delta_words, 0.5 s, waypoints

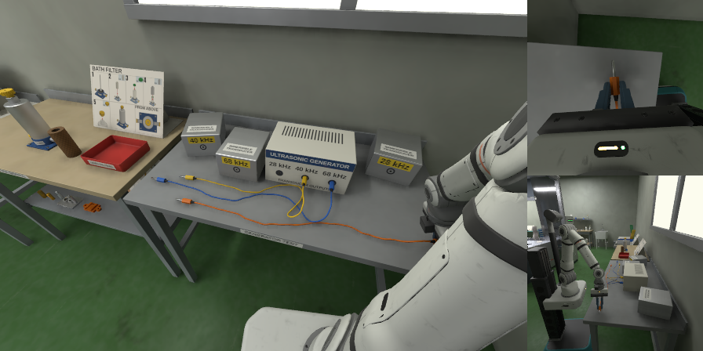R 496 538 302, 42 91 -3, -10 1 -99, 15. Base. Camera 576, 0 69 73, 100 0 0

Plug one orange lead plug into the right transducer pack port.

R left 22 up 22 away 71 ccw 27 close 15 B500500500
